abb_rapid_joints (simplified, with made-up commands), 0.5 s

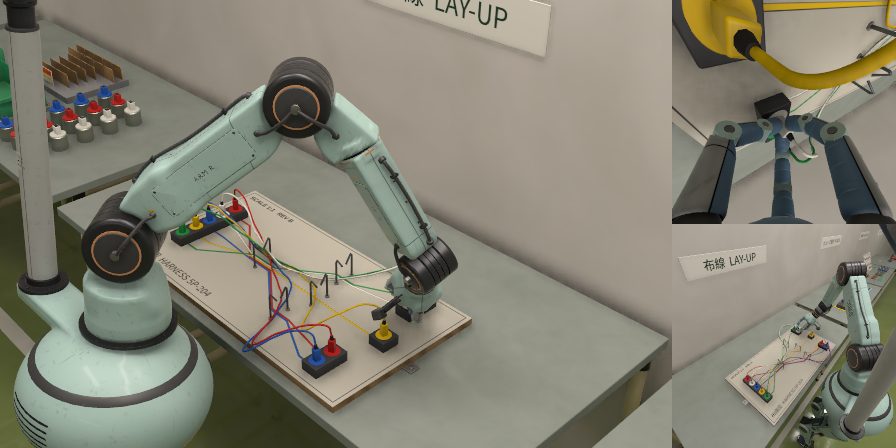R joints 46 40 106 60 55 -149, 425 -228 42, 41 51 -76, 41 64 65, 7, tips 0 -11 142, 10 5 145, -12 4 146. Torso joints 291. Base. Camera -595 -1128 1044, 58 63 -52, 73 -68 -1
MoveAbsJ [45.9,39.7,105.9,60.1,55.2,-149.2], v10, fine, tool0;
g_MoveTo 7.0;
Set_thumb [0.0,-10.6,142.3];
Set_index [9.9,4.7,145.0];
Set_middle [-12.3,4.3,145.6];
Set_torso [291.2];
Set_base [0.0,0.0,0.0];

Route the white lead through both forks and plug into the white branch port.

MoveAbsJ [46.0,39.3,106.1,59.8,55.4,-148.9], v10, fine, tool0;
g_MoveTo 0.0;
Set_thumb [0.0,-8.6,142.1];
Set_index [-0.9,0.8,140.1];
Set_middle [-1.1,0.4,140.5];
